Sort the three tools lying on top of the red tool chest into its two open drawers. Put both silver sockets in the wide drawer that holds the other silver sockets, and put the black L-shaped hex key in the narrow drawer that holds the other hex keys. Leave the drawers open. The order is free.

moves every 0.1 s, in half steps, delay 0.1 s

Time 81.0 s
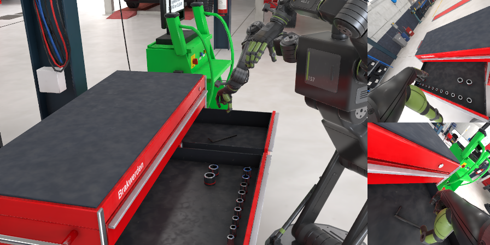C522 R546679737500600500453500588039t515510615i515584616m506544574r490540566l478539559e590594772 L569590621500600500587500550096t515512623i521394624m504394625r487393622l472396602e625545563

hold
hold
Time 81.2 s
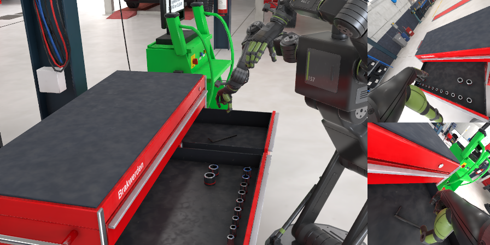C522 R546679737500600500453500588039t515510615i515584616m506544574r490540566l478539559e590594772 L569590621500600500587500550096t515512623i521394624m504394625r487393622l472396602e625545563

hold
hold
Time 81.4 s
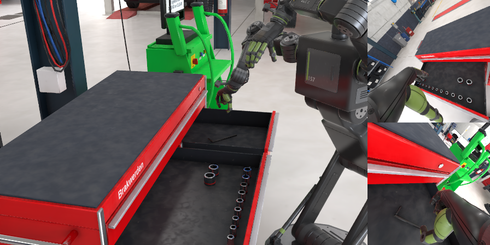C522 R546679737500600500453500588039t515510615i515584616m506544574r490540566l478539559e590594772 L569590621500600500587500550096t515512623i521394624m504394625r487393622l472396602e625545563

done
